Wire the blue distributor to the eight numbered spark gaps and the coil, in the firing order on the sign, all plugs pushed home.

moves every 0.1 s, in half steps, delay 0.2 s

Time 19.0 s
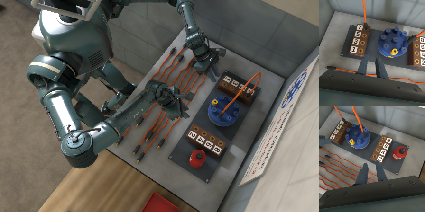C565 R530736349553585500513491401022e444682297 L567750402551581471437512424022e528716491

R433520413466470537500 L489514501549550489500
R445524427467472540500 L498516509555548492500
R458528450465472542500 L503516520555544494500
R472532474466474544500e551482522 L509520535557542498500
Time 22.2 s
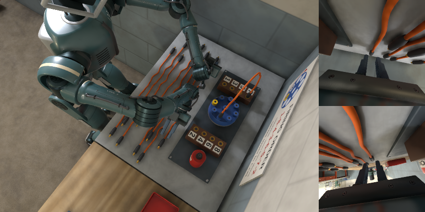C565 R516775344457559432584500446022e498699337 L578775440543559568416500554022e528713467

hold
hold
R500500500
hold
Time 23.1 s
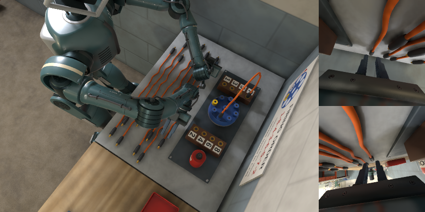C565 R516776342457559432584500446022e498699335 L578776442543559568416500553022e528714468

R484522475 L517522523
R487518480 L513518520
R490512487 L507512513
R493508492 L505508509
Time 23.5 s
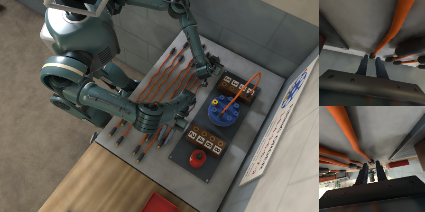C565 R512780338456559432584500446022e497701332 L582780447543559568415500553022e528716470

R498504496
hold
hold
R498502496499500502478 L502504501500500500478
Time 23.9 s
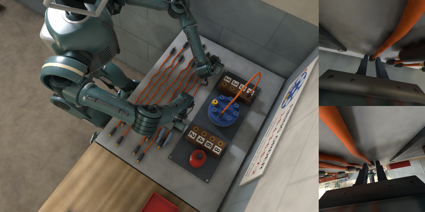C565 R512781336457559432584499446022e496701331 L583781448543559568416500554022e528716470

hold
hold
hold
R500502500502500501500 L500502503
R498498499503500500500 L499500502499500502500
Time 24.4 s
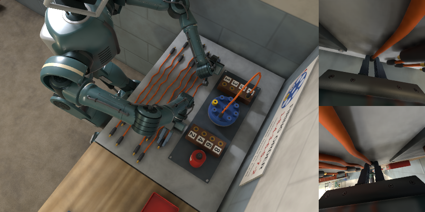C565 R511781336456558431584499446014e496701331 L583781448544559568416500554014e528716470

R496486495505500496500 L495490494493500502500
R493466489512500491500 L488476483485498503500
R489444479521502486500 L480458467472496501500
R481428465530502480500e426424415 L472448448457494497500
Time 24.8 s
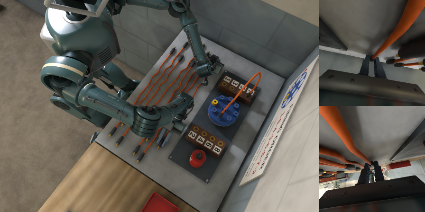C565 R511778335458563434584500446014e494697327 L582779446543563565416502553014e528714473

R477422454537502478500 L465444430445492493500
R474422445541500473500 L459444415435486490500
R476430443542500472500 L457450409431480487500e500488530
R477438444542500472500 L457456406431476487500e499496517
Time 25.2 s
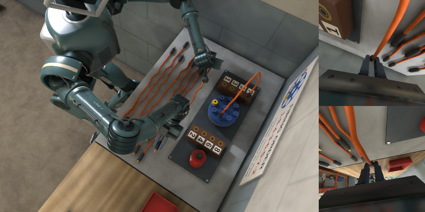C565 R506762325470583454584500446014e472683306 L575768432543581539413526542014e529709481

R484442449544500473500 L457460406433470489500e499506512
R492448461541500473500 L460464411436466491500e499516502
R504454478541502473500 L467468422436462494500e498520499
R517458501541502473500 L475472435437460497500e498522503
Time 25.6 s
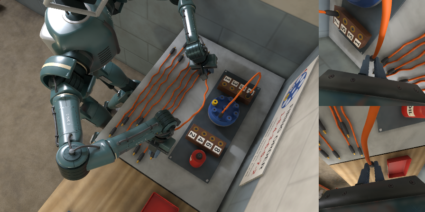C565 R503749315489598483584500446014e442686291 L566758412547588506412547505014e529709483

R530462526541500473500 L484474452442456500500
R547468554541500473500 L492478471445454503500
R563474576541502473500 L498482486447452507500
R577478593541502473500 L505486496450452509500
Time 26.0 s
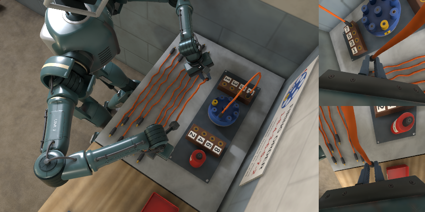C565 R509741319509599513584500446014e432690289 L562753401550585483419540457014e528715485

R589482594537500475500e551484509 L514488501456452511500
R601488588533500477500e567482514 L520492500462452513500
R614492568527500481500e583486521 L527496501469454511500
R624496543521502486500e592494528 L537498498477454507500
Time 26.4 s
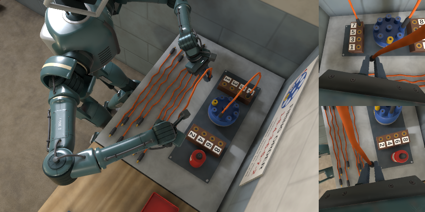C565 R527737339525589539584500446014e443687291 L564750401551582473439513422014e526721488

R629498516515502491500e600500537 L545498494485456506500
R629500493508500493500e604508545 L549498492492456504500
R624504487e602512554 L556500490497460500500
R612510493e596512562 L563506490500468500500
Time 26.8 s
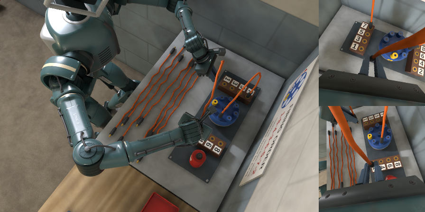C565 R554735344531581550584501446014e463687299 L573750400555581481468500405014e527722482

R594518512 L570514488500478500500
R573526533 L573524488500488497500
R556534546 L570530488500494497500
R542538550 L566536490
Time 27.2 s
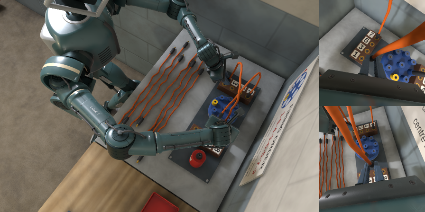C565 R574739347532581550584500446014e482691312 L588753398558581491485500401014e527721471

R533536546 L557534491
R525532537 L546532493
R516524525 L529522495
R509516517 L518516496
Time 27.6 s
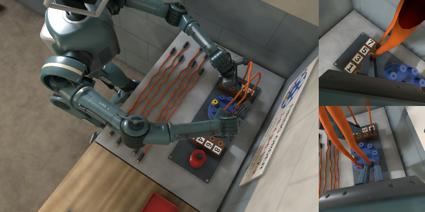C565 R582746356532581550584500446014e489696320 L600760397558581492487500401014e526721463

R505508506
L501502498
hold
L500500500
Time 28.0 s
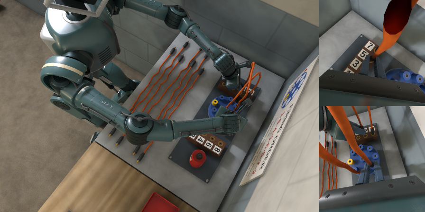C565 R583748358532581549584500446014e491697322 L603762396558581492486500401014e525721461

hold
R499502502 L500504500
R497508500 L500508500
R498516499 L501512498
R498520499e502500501 L501516498
R500522500e503504502 L500520500502500501500
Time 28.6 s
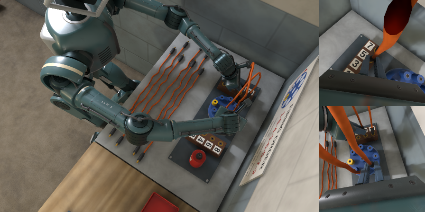C565 R583750358532581549584500446014e491698322 L603763396558581492486500401014e525722460

R499524502499500502500 L499526504500500503500
R497530500498500503500 L500532503502500504500
R497542500498500506500 L499542504502498507500
R496548499497498508500 L499546504
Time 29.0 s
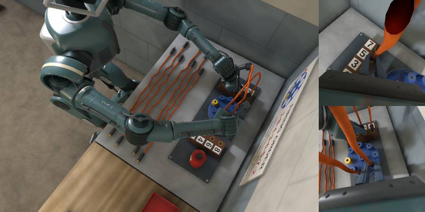C565 R583753358532581549584500445014e491699322 L603767396558581492486500401014e524723459

R496552499495498509500 L498548506503498510500
R496540499497498508500 L499542504503500510500
R497526500498498506500 L499528504502500507500
R497514500498498503500 L500514503502500504500e503496510
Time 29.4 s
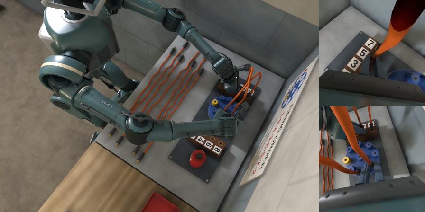C565 R583755358532581549584500445014e492701323 L603768396559581492486500401014e524724458

R499502502499500502500 L500502500500500503500
R499496502500500500500 L500496500500500500500
hold
hold
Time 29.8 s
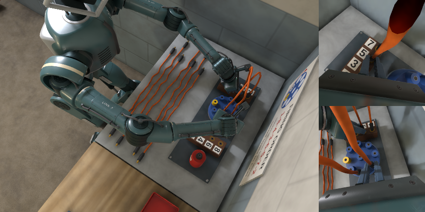C565 R583755358532581549584500445014e491700322 L603768396558581492486500401014e525723460

R499496502500500500510 L500496500500500500510
R499496502500500500508 L500496500500500500508
hold
hold
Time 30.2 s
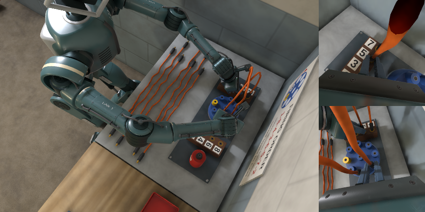C565 R583755358532581549584500445019e491700322 L603768396558581492486500401022e525723460

R500500497
L500500500
R500496497 L497496500
R496486495 L494486501
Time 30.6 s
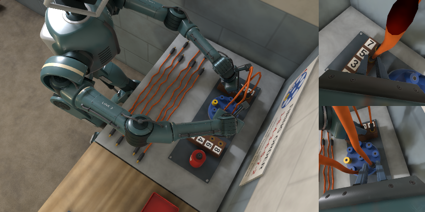C565 R582754358532581549584500445022e491700322 L603768396558581492486500401022e525723460

R493472489e492478491 L488474503
R486460482 L476460504
R479452471 L464452505
R467448457 L447450510
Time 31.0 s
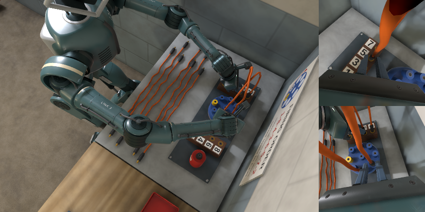C565 R581749356532581549584500445022e489696319 L600762397558581492486500401022e526722463

R458452447 L433452511500502500500
R441458449 L422460513500506500500
R424470461e428474442 L420470512500514500500e502500552
R405482482e414476438 L425482513502522501500
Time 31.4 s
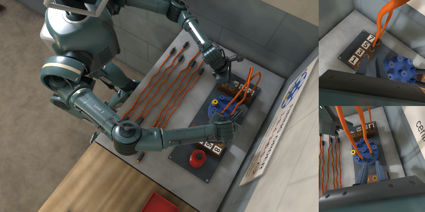C565 R572739346533581549584499445022e479691310 L586752399559580490484500401022e527721472

R390490501e404482441 L433492511502530501500
R380498508498500503500e399490447 L443500509504538501500
R374502506495498506500e402496457 L450502506507544498500
R378504491489498511500 L456502504514546495500
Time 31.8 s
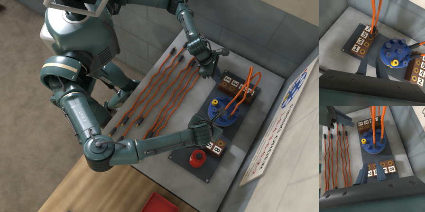C565 R549736344533581548583499445022e459687297 L572749401556581479463501407022e527722484

R384506474479500517500 L463504502523548493500
R396510455471500521500 L472506501534550488500
R409514438465498526500 L478510498541550486500
R425518430461498528500e478490498 L484512498547550488500
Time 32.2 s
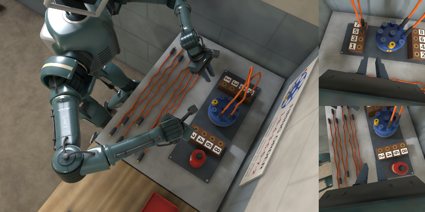C565 R525737339524590536583500445022e441687291 L564750401552582474434519427022e527720489

R435520430458500528500e489484501 L487514500550550491500
R441524442457500530500 L488514506553548493500
R447528454457500530500 L489518514556546496500
R453532469457500530500 L488522521558542500500
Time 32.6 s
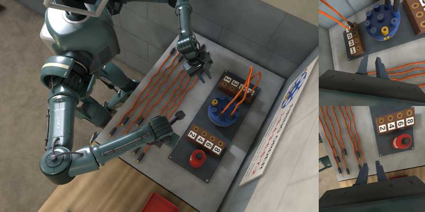C565 R510741325506599508583500445022e438686291 L561753401550585486416543467022e528714484

R458536483460500529500e547496511 L488524529559538505500
R461542495460498529500 L487526536562536508500
R463546502458500528500 L489528540564532509500
R467548510458500528500 L493532542565528510500
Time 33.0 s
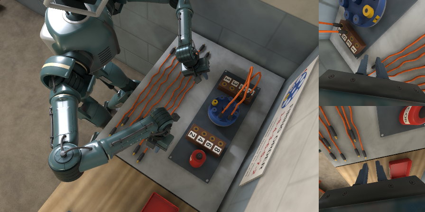C565 R501749321485596478584500445022e446684293 L558758407546588511412545513022e529709476

R471552515459500527500 L494536544566524513500e496478446
R478558518461500528500 L497542543566520513500e493462437
R485564519461500528500 L501542544564516512500e487468422
R493564519464500523500 L506540538555508507500e484490429
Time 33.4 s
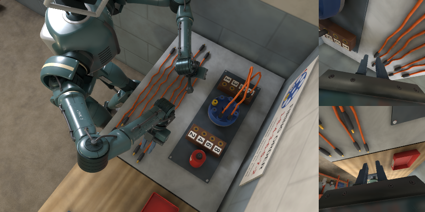C565 R495761324467580450583500445022e467684302 L556766416543579544414521547022e528704465

R497560520470500520500 L507538530546504503500
R501546516479500514500 L504530521531502499500
R503532510488500509500 L503522512515502497500
R502516504 L502510507
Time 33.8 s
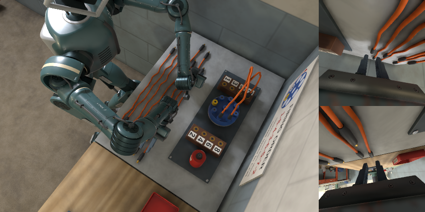C565 R494773328456561434583500445022e485693315 L558774423543561566416501554022e525705452

L502504501501500498500
L500500500
hold
R498500499 L502500501
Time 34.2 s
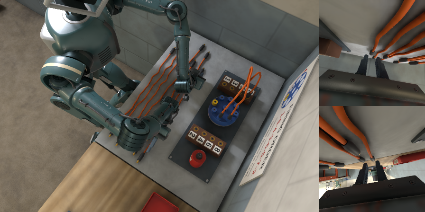C565 R494775328455559433583500445022e486695317 L558775424544559568416500554022e525707452

R496506492 L506506505
R491512483499500502500 L510512510
R487516475 L515518517
R484520472 L520522520499502502500
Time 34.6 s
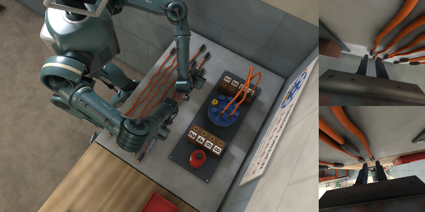C565 R493777326455559433583500445022e486696316 L559776425544559568416500555022e525707452

R486520476 L520520520
R487518480e493502492 L515516517
R491512488 L509512512
R493508492 L505508509
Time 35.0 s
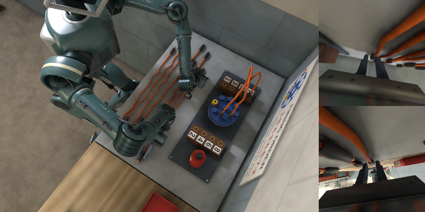C565 R490781321455558432583500445022e484697313 L563780429544559567417500555022e526709455

L504504505
hold
hold
R500502497500500500478 L502502501502500501478
hold
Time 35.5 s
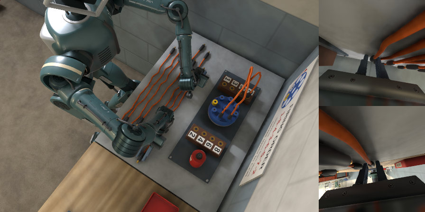C565 R490781320455559432583500445022e483697313 L563781430545559567417500555022e526709456

hold
hold
hold
hold
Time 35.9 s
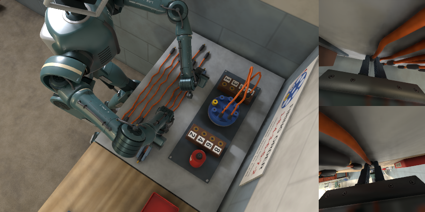C565 R490781320456559432583500445014e483697313 L564781430545559567417500555014e526710456

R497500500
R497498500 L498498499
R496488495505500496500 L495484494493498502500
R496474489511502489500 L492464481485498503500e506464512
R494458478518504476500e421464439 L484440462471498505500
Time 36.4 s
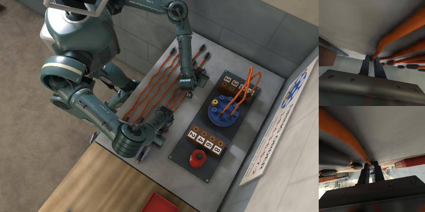C565 R489781320456560433583500445014e482696311 L563780430544561566417500555014e526709456

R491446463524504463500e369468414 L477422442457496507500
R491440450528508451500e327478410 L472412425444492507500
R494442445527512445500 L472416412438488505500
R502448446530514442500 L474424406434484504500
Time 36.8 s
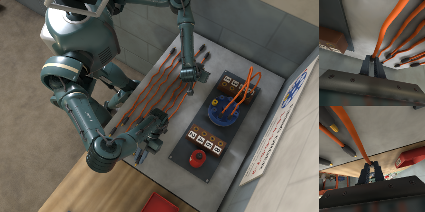C565 R488770312472580446580488441014e456689295 L559765418539579546415513551014e528697463

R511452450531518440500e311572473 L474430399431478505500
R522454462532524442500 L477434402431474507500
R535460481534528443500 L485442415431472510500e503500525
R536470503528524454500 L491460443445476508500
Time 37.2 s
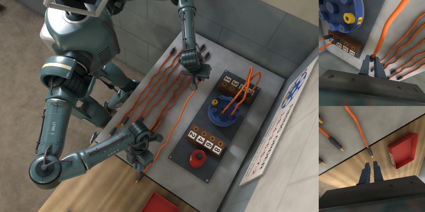C565 R490758301505595469562473427002e418701288 L554749397533594508408530526014e528693468

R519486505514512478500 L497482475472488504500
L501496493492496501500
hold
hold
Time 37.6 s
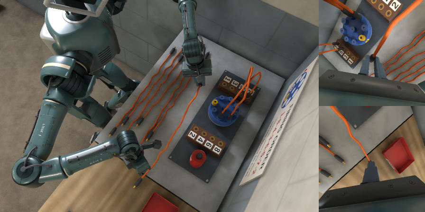C565 R494754302522596480548472417000e411705290 L553743390530595487405531507013e529694471

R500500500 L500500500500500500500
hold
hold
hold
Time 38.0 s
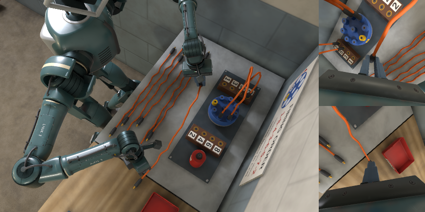C565 R494754302522596480548472417000e411705290 L553743390530595487405531507014e529694471

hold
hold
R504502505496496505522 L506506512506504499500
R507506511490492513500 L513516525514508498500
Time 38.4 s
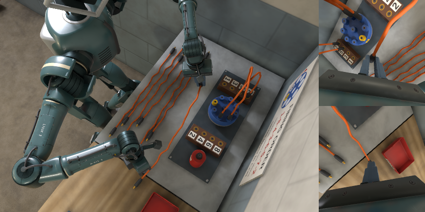C565 R494754302522596480548472417000e411705290 L553743390530595487405531507014e529694471

R513512520480488525500 L523532548524514498500
R518518529473484538500 L530546566535520497500
R523524536470482545500e649446507 L531558577542522497500
R523530538469482550500e663462525 L530564582547522498500
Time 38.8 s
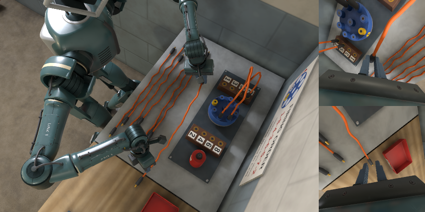C565 R497757306507595469560471426022e427696288 L557750399530595501407530522014e529695473

R525534540470482552500e667470546 L530570579548520499500
R526534538470486552500 L529572573550518501500
R525534537472488552500 L531570564549516502500
R523534536476492547500e629514585 L531566554544514501500
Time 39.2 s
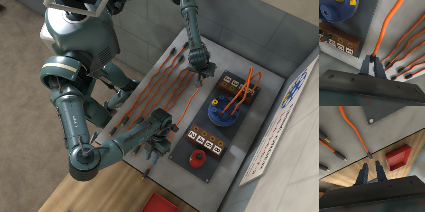C565 R502764314478582447578482440022e462690298 L563765416532590529412517545014e529699471

R519532527479494540500 L525562542537510501500
R515528519482496529500 L521554532527506501500e493528470
R506522512490498520500 L514538521514504501500e496518482
R504514505494498511500 L507522511506502499500
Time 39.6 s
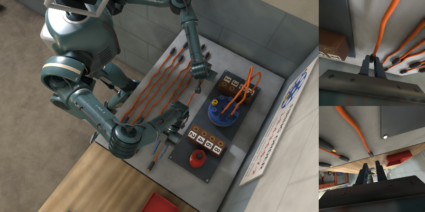C565 R506771321458562434583497445022e484695314 L569778426534579551416501554014e528706464

L502510504
L500504500
R498500499 L500500500
hold
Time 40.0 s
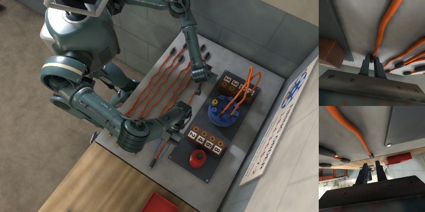C565 R507773321456559432584500446022e486697316 L570781427534578553416500555014e528708463

L500500500500500500510
L500500500500500500508
hold
hold
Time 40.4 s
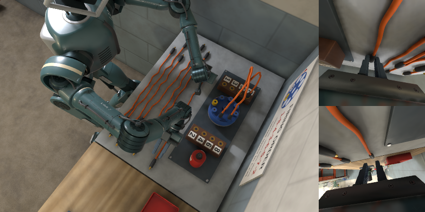C565 R507773321456559432584500446022e486697316 L570781428534578553416500555022e528708463

R500502500
R495510494500498500500 L500500500508500496500
R491518485500496500500 L502498501515500491500
R487526477502494501500 L502498501521500486500
R485532473502494501500 L502500501526500482500
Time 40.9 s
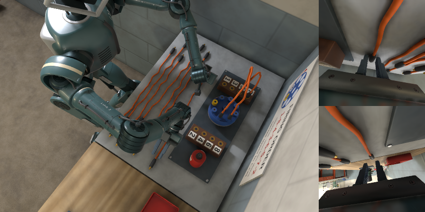C565 R506775320457559431585500447022e486698315 L570781428537574556416500555022e527708460

R486528476 L500502500522500484500
R487522480 L500502500516500489500
R491514485
R495508491 L500502500
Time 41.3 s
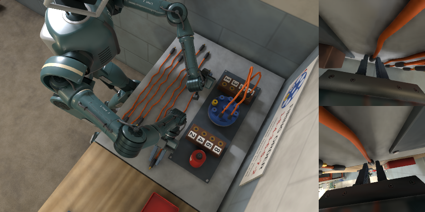C565 R503781315459559431586500449022e484700313 L570781428544560567416500554022e525712453

R498504496
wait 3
R498502496500500500478 L500502500500500500478
hold
hold
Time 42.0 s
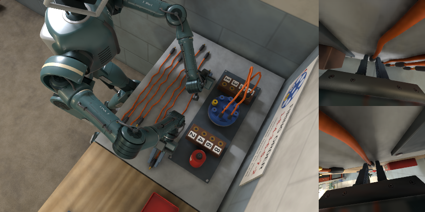C565 R503781314459559430586500449022e483701312 L570781428544559568416500554022e525712452

L497502500502500501500
hold
L498500499
R497498500501500498500 L498496499497500500500
